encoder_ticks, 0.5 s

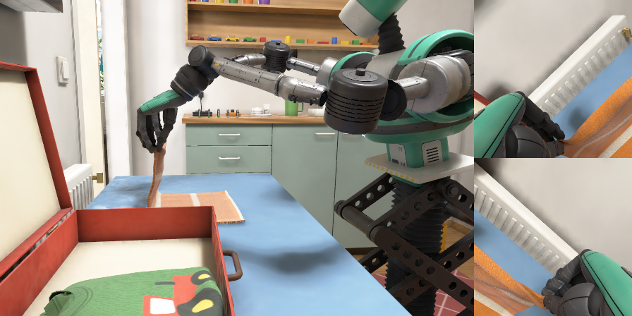R joints -52 146 57 82 81 -44 51, 703 -157 184, 9 1 -100, 99 9 9, 0, tips 16 45 123, 22 56 127, 5 40 121, -13 47 121, -28 49 109. L joints 90 29 -65 78 51 -70 35, 703 92 189, 8 -2 -100, -98 20 -9, 0, tips 14 -39 125, 22 -53 127, 5 -51 127, -13 -47 122, -28 -49 109. Torso joints 160. Base. Camera 630 948 304, -13 -98 -17, -99 13 1
1460,3710,2695,2979,2966,1552,2634,0,16,45,123,22,56,127,5,40,121,-13,47,121,-28,49,109,3076,2374,1303,2939,2632,1256,2446,0,14,-39,125,22,-53,127,5,-51,127,-13,-47,122,-28,-49,109,160,0,0,2048

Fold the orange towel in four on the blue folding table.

1472,3686,2668,3055,2875,1570,2732,0,21,81,101,18,29,114,5,36,119,-13,47,121,-28,49,109,3057,2421,1277,3037,2584,1255,2537,0,21,-80,101,18,-25,113,5,-38,119,-13,-48,121,-28,-49,109,159,0,0,2048
